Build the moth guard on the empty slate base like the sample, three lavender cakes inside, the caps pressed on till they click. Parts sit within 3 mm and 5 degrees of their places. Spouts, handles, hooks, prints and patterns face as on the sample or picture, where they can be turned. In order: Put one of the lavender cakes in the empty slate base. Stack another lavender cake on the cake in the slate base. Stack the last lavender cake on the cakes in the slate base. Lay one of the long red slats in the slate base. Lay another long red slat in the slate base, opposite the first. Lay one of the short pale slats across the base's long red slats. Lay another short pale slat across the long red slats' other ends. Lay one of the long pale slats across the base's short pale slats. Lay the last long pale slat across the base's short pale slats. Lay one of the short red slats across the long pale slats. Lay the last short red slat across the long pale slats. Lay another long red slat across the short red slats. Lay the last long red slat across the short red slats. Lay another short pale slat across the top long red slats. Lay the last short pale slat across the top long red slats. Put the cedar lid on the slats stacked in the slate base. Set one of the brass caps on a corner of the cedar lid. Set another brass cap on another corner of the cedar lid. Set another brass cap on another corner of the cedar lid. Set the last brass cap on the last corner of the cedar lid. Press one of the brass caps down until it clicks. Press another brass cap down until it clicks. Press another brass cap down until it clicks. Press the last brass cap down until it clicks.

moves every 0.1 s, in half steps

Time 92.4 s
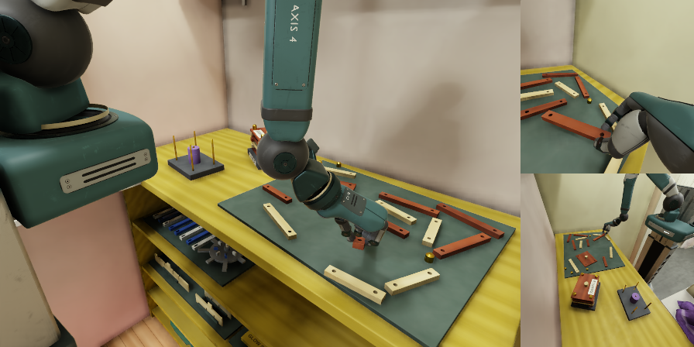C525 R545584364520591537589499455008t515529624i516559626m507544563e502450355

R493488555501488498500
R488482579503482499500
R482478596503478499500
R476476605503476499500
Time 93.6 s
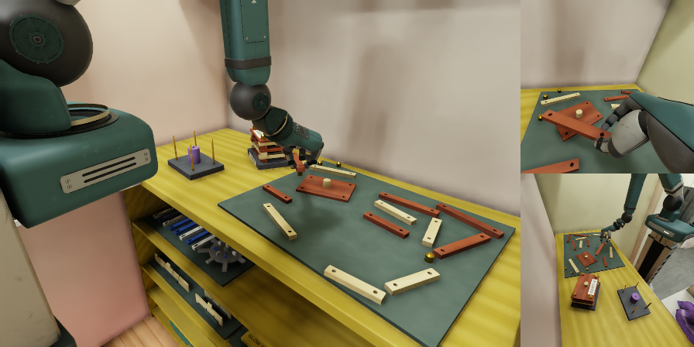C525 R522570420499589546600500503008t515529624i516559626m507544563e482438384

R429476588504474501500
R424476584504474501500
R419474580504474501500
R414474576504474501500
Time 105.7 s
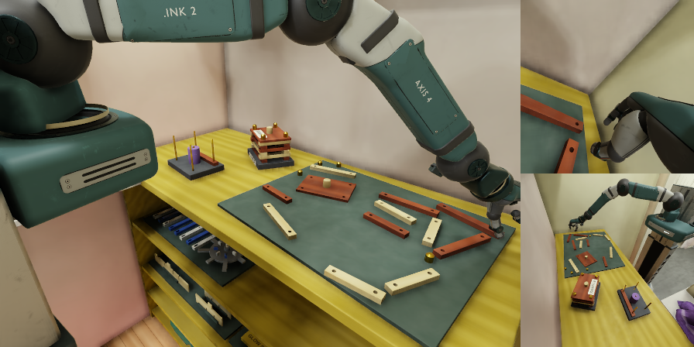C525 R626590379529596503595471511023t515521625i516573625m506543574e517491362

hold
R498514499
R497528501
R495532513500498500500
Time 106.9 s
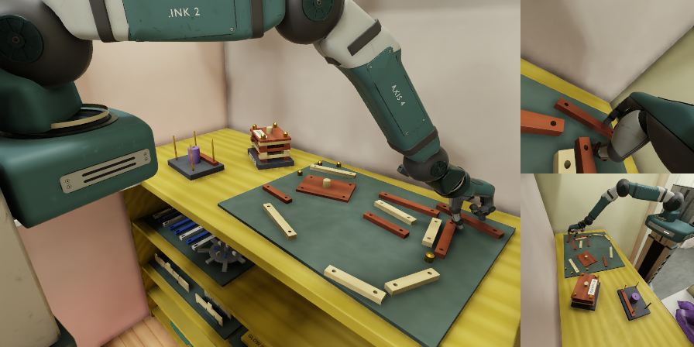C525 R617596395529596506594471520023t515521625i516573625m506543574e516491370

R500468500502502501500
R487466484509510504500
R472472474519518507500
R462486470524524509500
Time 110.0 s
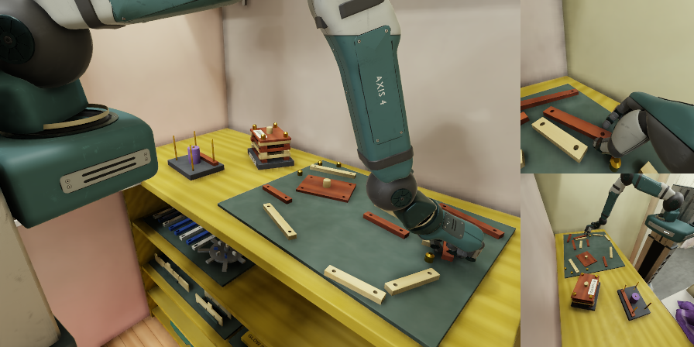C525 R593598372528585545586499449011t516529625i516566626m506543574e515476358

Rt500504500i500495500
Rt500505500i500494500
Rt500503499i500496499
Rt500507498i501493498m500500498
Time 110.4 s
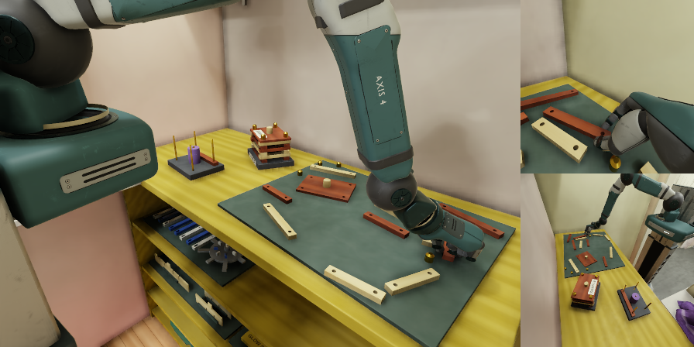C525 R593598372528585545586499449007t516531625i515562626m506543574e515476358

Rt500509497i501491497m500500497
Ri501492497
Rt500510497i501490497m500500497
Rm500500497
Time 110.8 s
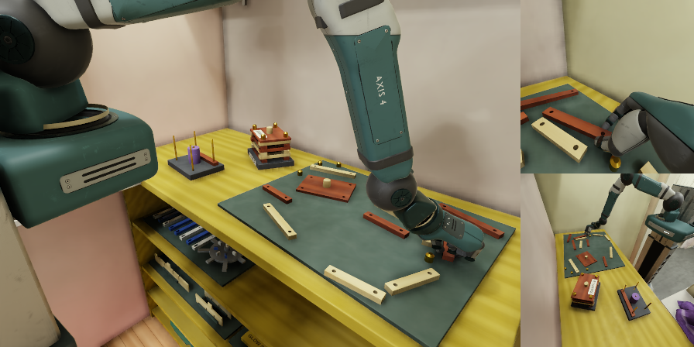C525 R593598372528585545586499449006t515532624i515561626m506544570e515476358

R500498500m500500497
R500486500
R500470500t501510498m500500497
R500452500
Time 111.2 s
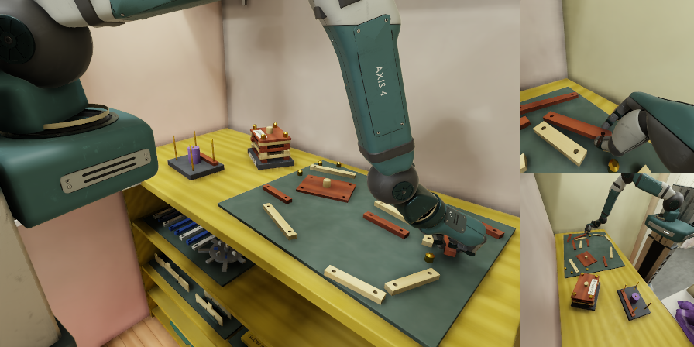C525 R593594372528585545586499449006t515532625i515561626m506544567e514473358

R500442500
R500450500m500500497
R500466500
R500484500
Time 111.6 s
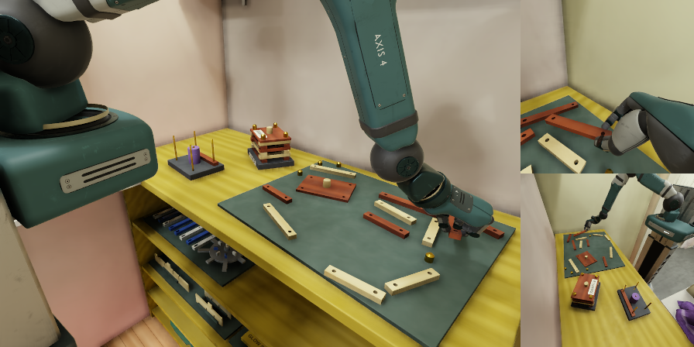C525 R593585371528585545586499449006t515532625i515561626m506544564e511465357

Rm500501498
hold
hold
R490498509
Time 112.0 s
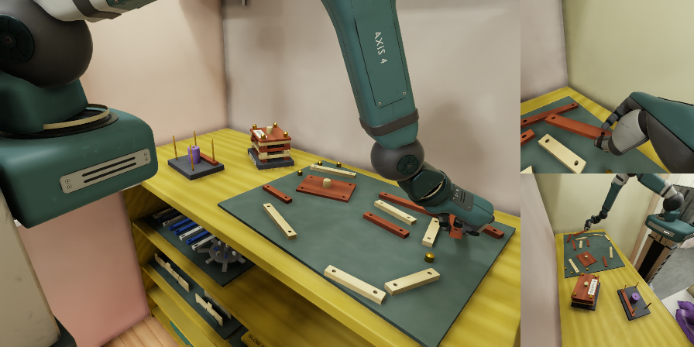C525 R593585372528585545586499449007t515532625i515561626m506545563e510464357

R478494517500498500500
R457490533501494498500
R441486548503492499500
R428482558503490499500
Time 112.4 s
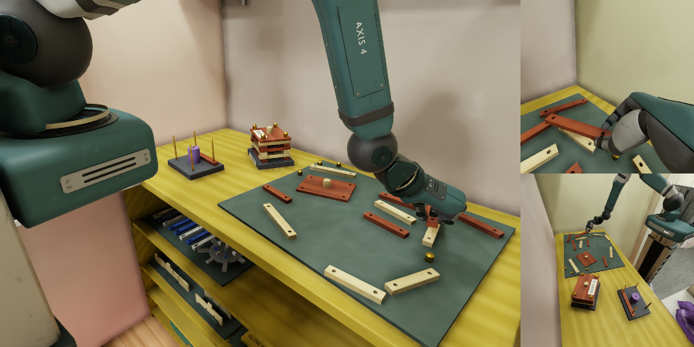C525 R584583378527585546588499452007t515532625i515561626m506545563e508460360

R421480564502488501500
R419480565502486501500
R418480567503486499500
R415482568503486499500
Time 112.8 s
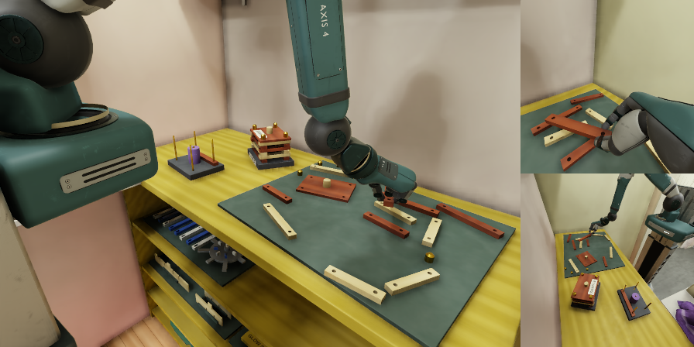C525 R565578392522584550592498462007t515532625i515561626m506545563e502452367

R417480570502484501500
R417480569502482501500
R417480569504482501500
R417482569504482501500
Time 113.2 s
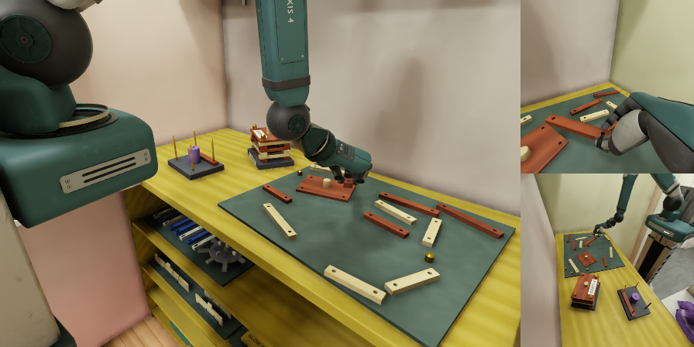C525 R546573405515583554596499473007t515532625i515561626m506545563e495446375

R417480569504480500500
R417480569503478499500
R417480569502478501500
R415480570504478501500
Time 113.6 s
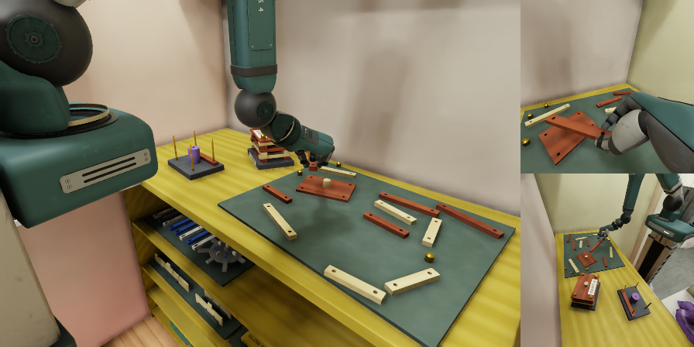C525 R529569418507582557599499488007t515532625i515561626m506545563e487441382

R415480570504476501500
R415480570502476501500
R415482568504476501500
R417480569504474501500
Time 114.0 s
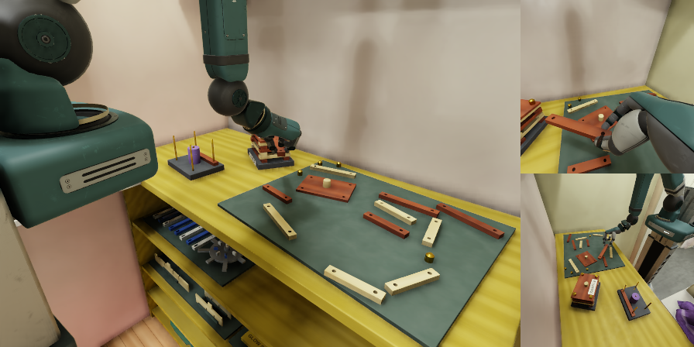C525 R510565431497581559600500506007t515532625i515561626m506545563e478437389

R417480569502474501500
R415480570504474501500
R413482569503474503500
R414482567501474503500
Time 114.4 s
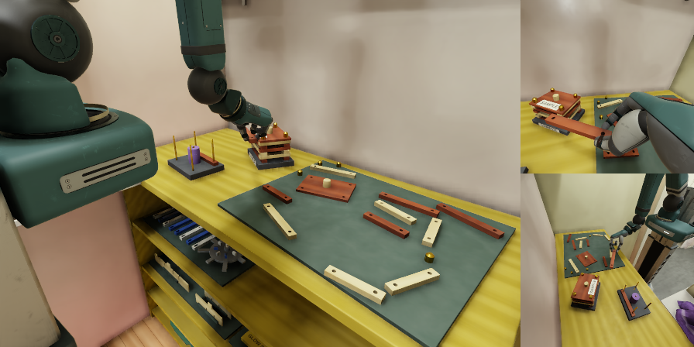C525 R495561443487580558597500522007t515532625i515561626m506545563e467434394

R412486565502474501500
R411490564504474501500
R409494563504474501500
R408498561503474503500
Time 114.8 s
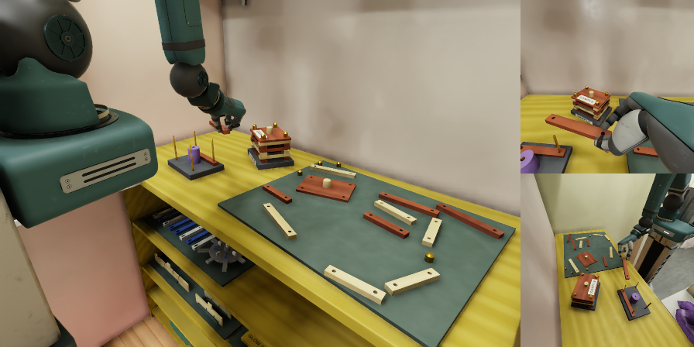C525 R473559457474579555590500543007t515532625i515561626m506545563e457433399

R406500558501474503500
R404500559501474503500
R406502558504476501500
R418514550504480501500
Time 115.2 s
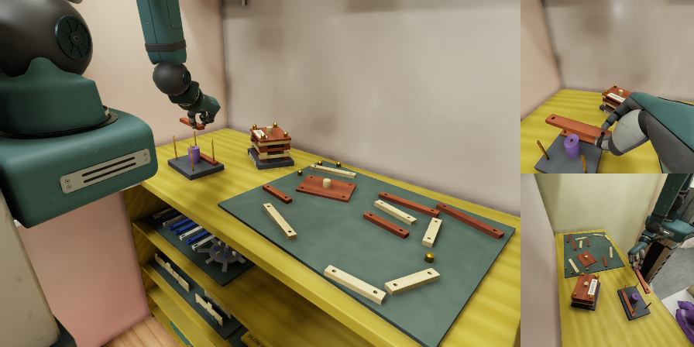C525 R456559467464578551582501557007t515532625i515561626m506545563e448434404

R435528541501484503500
R460542525499490502500
R484548509
R496538500
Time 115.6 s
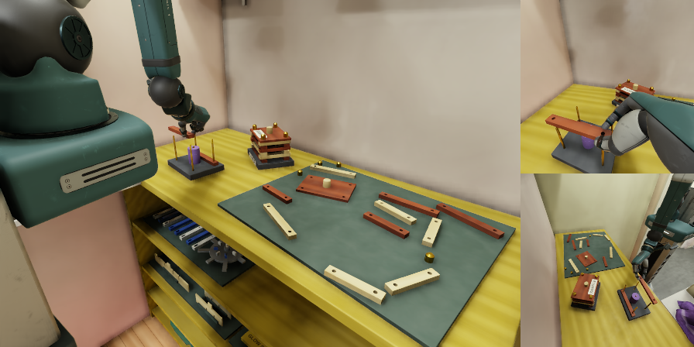C525 R447567472460578548578501563007t515532625i515561626m506545563e445441413

R500522500
R500510500
hold
hold
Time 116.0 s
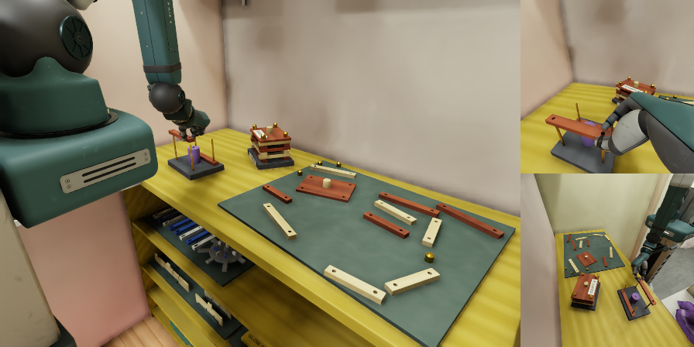C525 R446570472459578548578501563007t515532625i515561626m506545563e445444415

hold
hold
R500502500501498498500
R502504501
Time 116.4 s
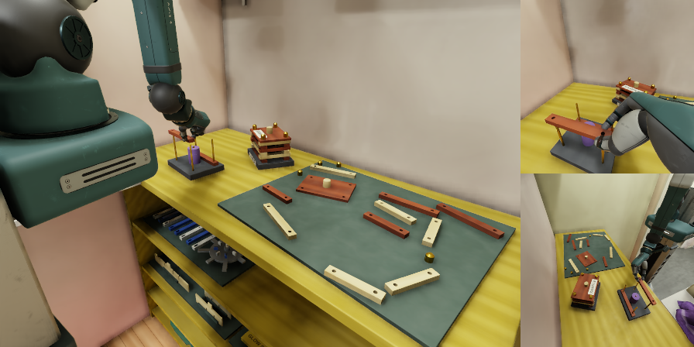C525 R446571472460578548577501564007t515532625i515561626m506545563e445444416

R502508501
R500512500
R500512500
R500512500
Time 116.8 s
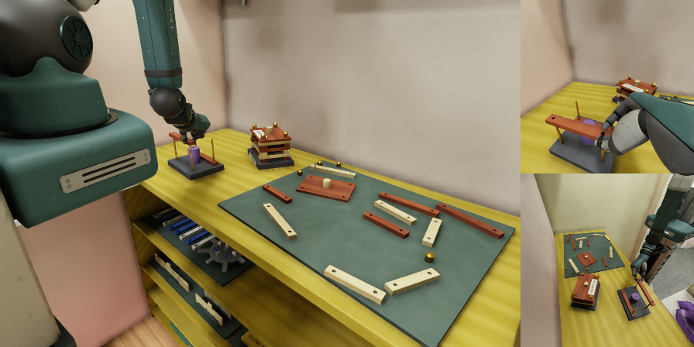C525 R446573473460578548577501564007t515532625i515561626m506545563e445446417

R500510500
R500506500
hold
hold
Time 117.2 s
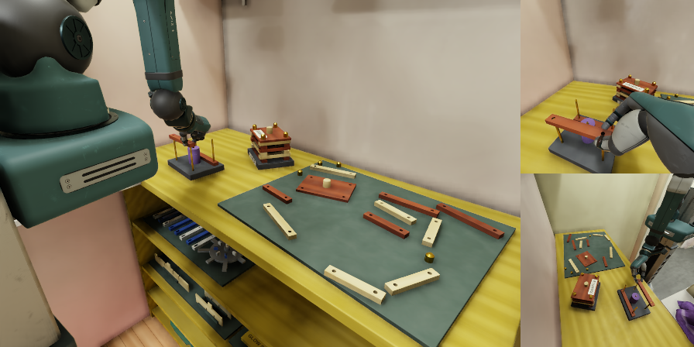C525 R446574473460578548577501564007t515532625i515561626m506545563e446447418

hold
hold
Rt502510497i501491497
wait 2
R500506500
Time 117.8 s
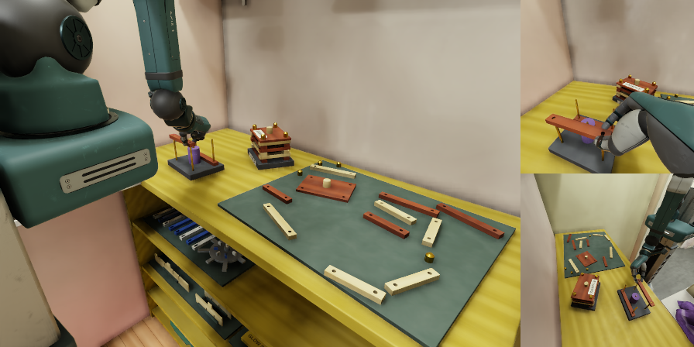C525 R446574473460578548577501564006t516532625i515562626m506545563e446447418

R500516500
R500528500
R500536500
R501542498
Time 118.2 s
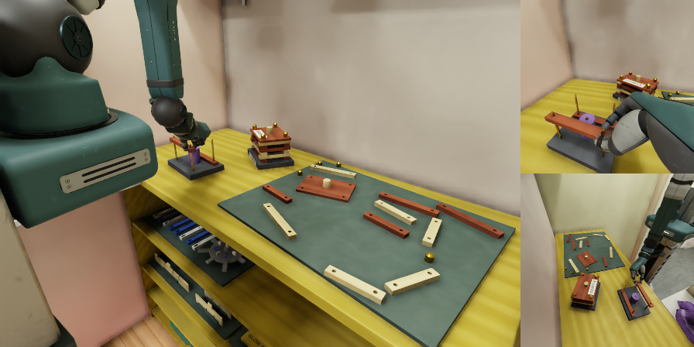C525 R446580472460578548577501564006t516532625i515562626m506545563e446453422

R502542501
R502542501
R501542498
R501540498
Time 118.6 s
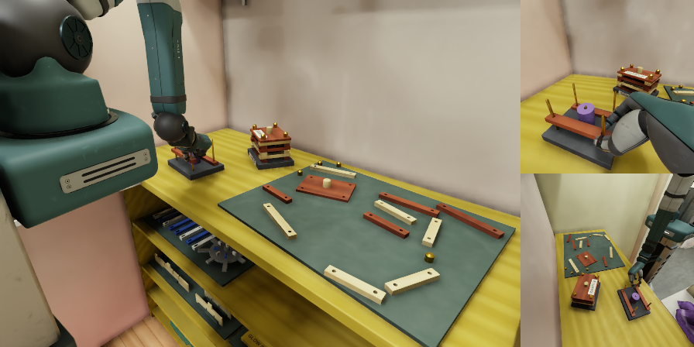C525 R446589472460578548577501564007t516532625i515561625m506545563e447461427

R502536501
R502528501
R500518500
R501508498
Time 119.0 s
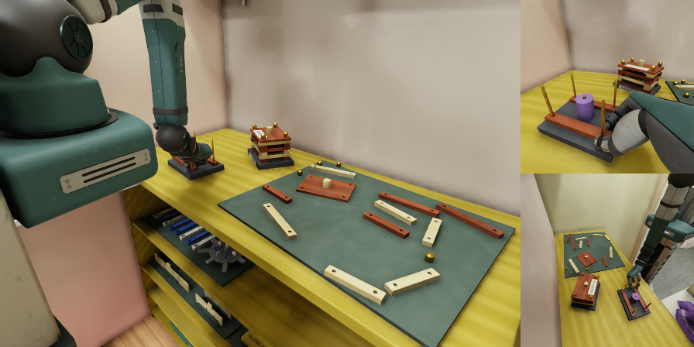C525 R446595473460578548577501564007t516532625i515561625m506545563e448468430

hold
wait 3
Rt501505499i501495499
Rt501500500i500499500
Rt500498500i500502500
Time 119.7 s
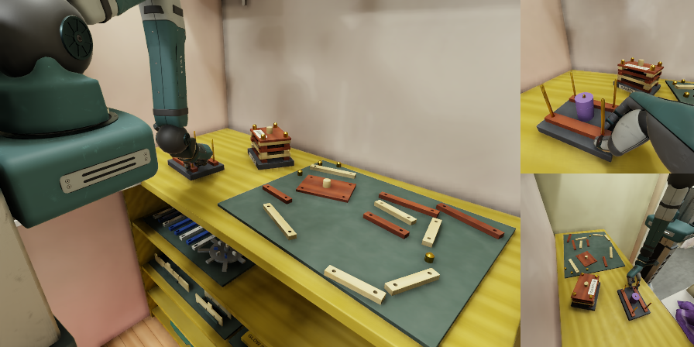C525 R446595472460578548577501564008t516531625i515562626m506545563e448468430

Rt500496500i500504500
Rt500491499i500509499m500500502
Rm500497504
Rt500495500i500505500m500500505
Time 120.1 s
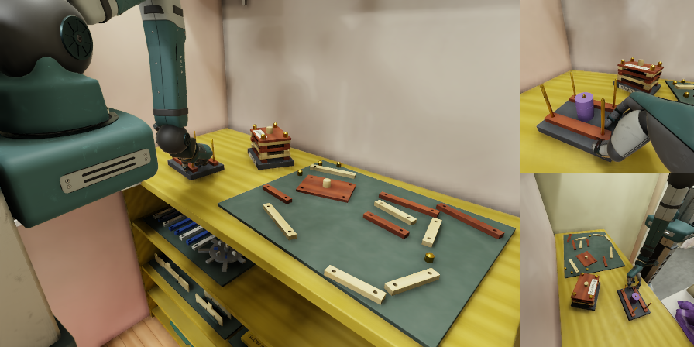C525 R446595472460578548577501564019t516523624i515570625m506543565e448468430

Rm500500506
Rm500500506
Rm500500506
R502492501m500499504
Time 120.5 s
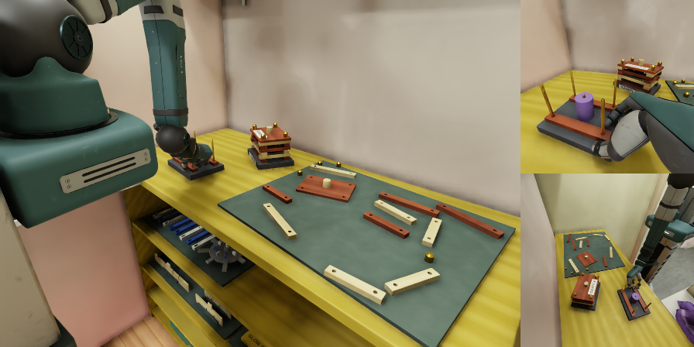C525 R446595472460578548577501564020t516522625i515571626m506543572e448468430

R503476497m500500502
R505454493500500500500m500500501
R506432491500502500500
R508416490
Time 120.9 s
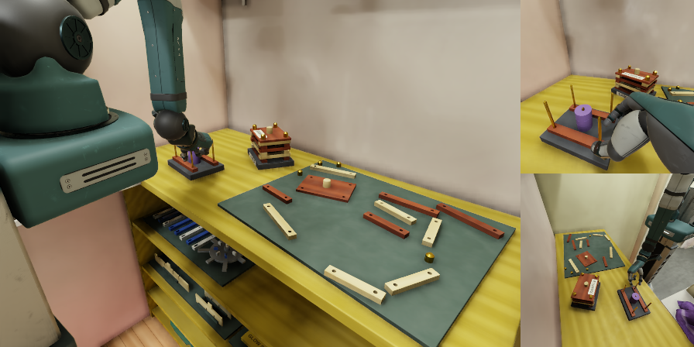C525 R448584471460578549578500563020t516522625i515571626m506543574e448459426

R509412488500502500500
R518420486499502497500
R535436482497504492500
R559462476494504487500t500498500i500502500
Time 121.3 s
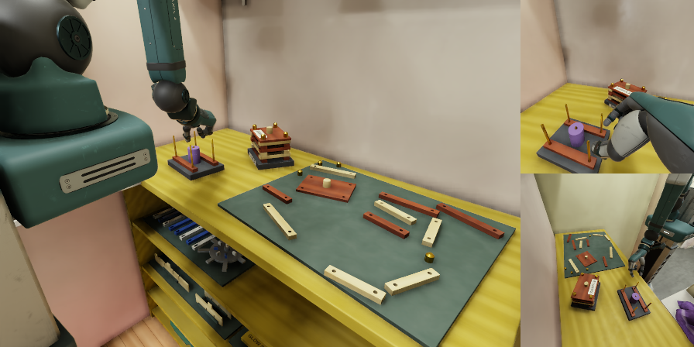C525 R454568468465580548579498561020t516522625i515571626m506543574e448442413

R580492471492504482500
R594510464492506477500
R596516458490506477500
R594514451487504478500
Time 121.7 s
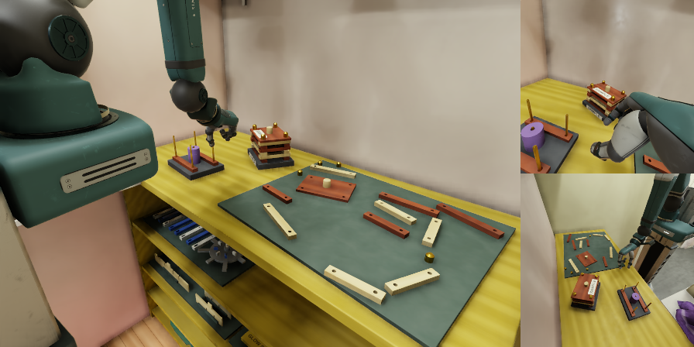C525 R473570460479588544580490559023t515521625i516573626m506543574e457441409

R591514448487504478500
R589516442486504480500
R589518438485504479500
R586516433484504481500
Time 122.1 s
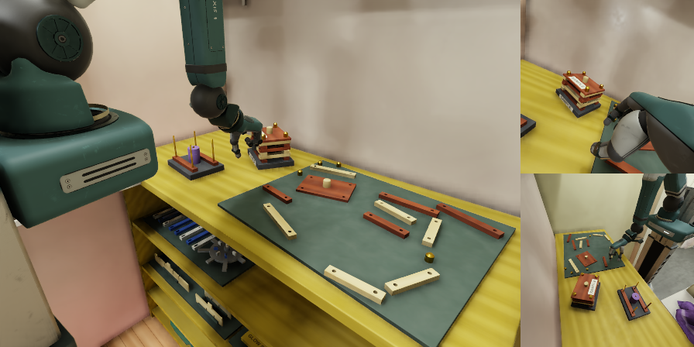C525 R492574448495594535580483558023t515521625i516573626m506543574e468443405

R582514429482504480500
R575516424481504482500
R571518423481504482500
R568516419481504484500
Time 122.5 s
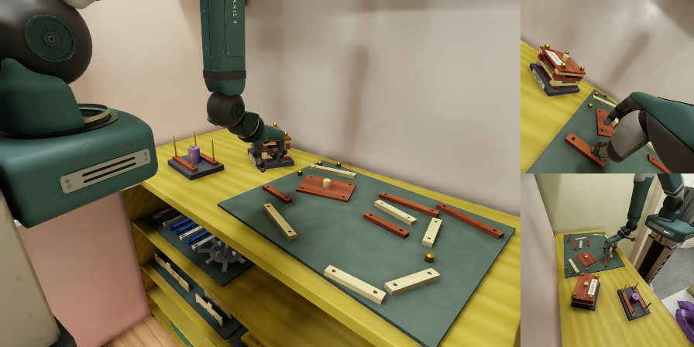C525 R508578433509597522579480558023t515521625i516573626m506543574e479444398

R565516416479504483500
R560516412478504485500
R555518408477502487500
R550518406477502487500
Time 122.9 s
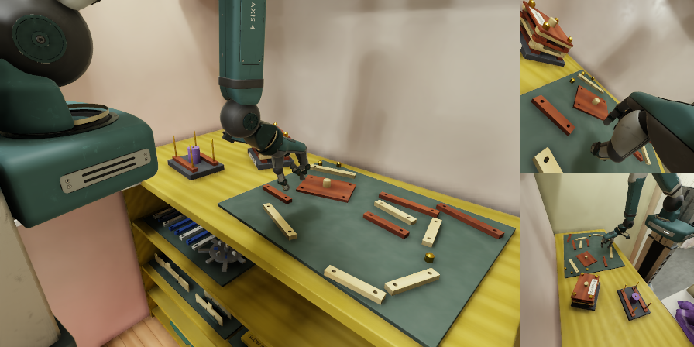C525 R521581414519598507578481560023t515521625i516573626m506543574e488446390

R544518403477502489500
R539518399476502491500
R535518400476502491500
R529518398476502491500
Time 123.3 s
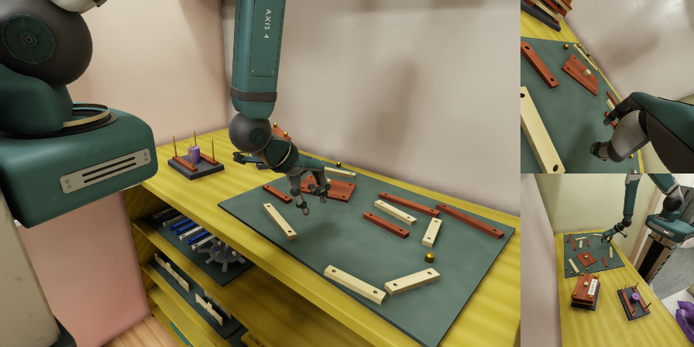C525 R530585393527596489577485561023t515521625i516573626m506543574e496449380

R523518397475502492500
R517518395472502494500
R513518396474502496500
R505518405475502497500
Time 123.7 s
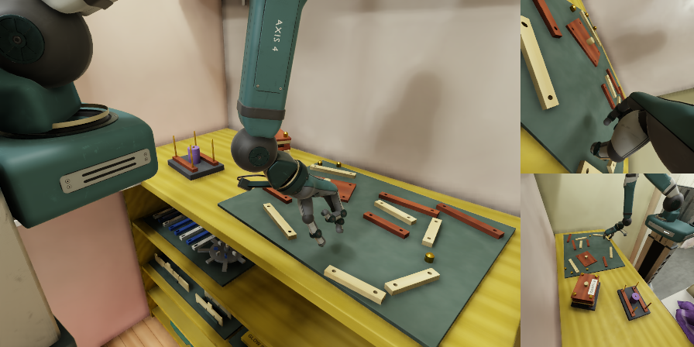C525 R533588374531591474578492563023t515521625i516573626m506543574e502453368

R501514421479502498500
R500510440486500499500
R499506459489500500500
R498504478494500500500
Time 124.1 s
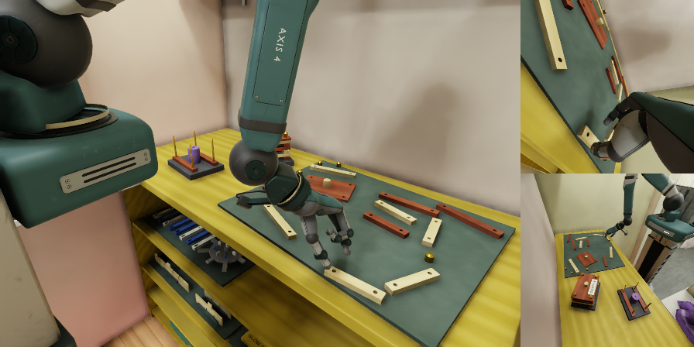C525 R534591360532587462578499563023t515521625i516573626m506543574e505455360

R499502491
hold
hold
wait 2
R501514498
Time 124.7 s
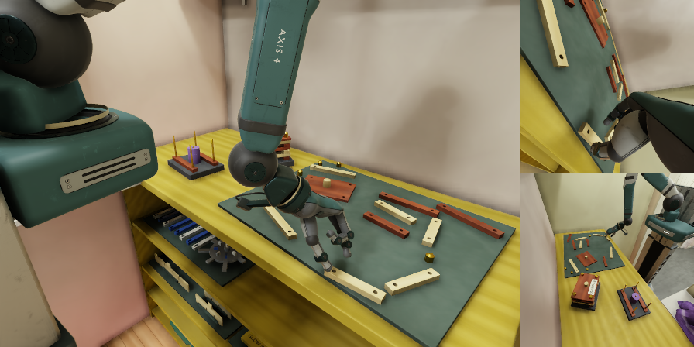C525 R534591360532587462578499563023t515521625i516573626m506543574e506456360

R501528498
R503534503
R505530509500498500500t500506500i500494500
R505518515500496500500
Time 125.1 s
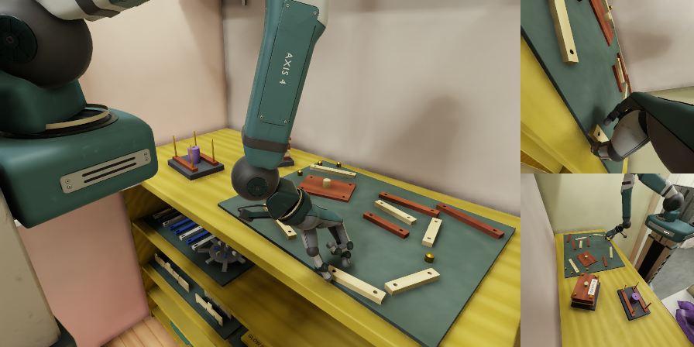C525 R534598360532587462577499563019t516523625i516571626m506543574e509462360

R506506517500496500500t500506500
R504500512t500505500i500494500
Rt500505500i500494500
Rt500505500i500494500
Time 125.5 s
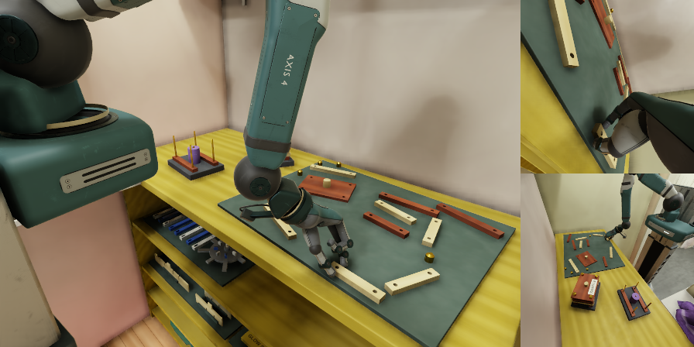C525 R535598362533587463576499565009t516529625i516564626m506543574e509463362

R500500500t499505500i500494500
Rt499502500
Rt500504498i500495498
Rt501508497i501492497m500500497
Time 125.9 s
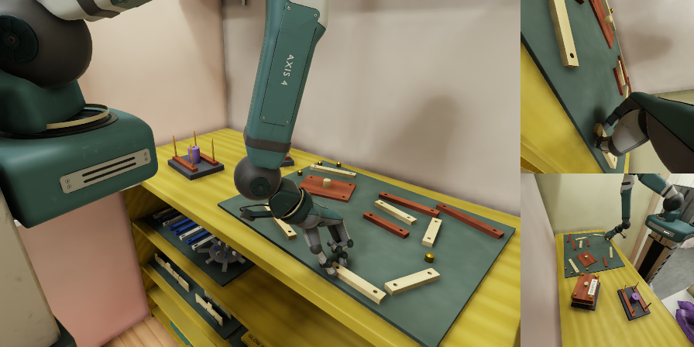C525 R535598362533587463576499565007t515530625i515561626m506543574e509463362

Rt501509497i501491497
Rt501510498m500500497
Rt501509498m500500497
Rm500500497
Rm500500497
R500498500
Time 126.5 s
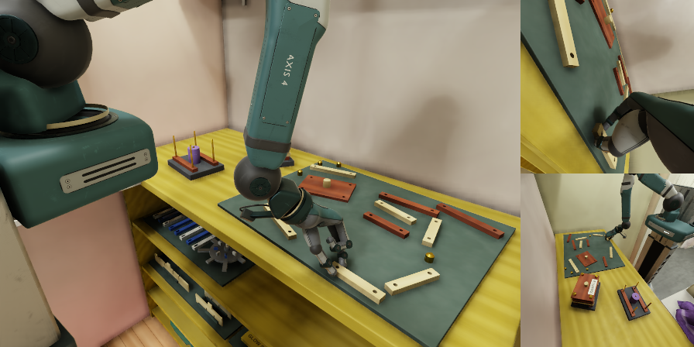C525 R535598362533587463576499565006t515531624i515561626m506544569e509463362

R500484500m500500497
R500468500
R500450500
R500442500m500500497
